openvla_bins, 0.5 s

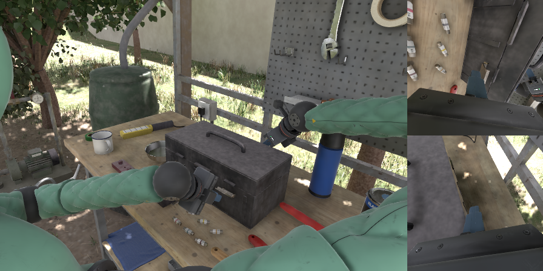R 222 28 949, -31 39 87, 79 -39 46, 0. L 36 177 781, 52 35 78, 47 -88 9, 0. Camera 602, 2 -90 -43

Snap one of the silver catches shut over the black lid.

122 131 123 128 128 128 0 149 101 138 128 128 128 0
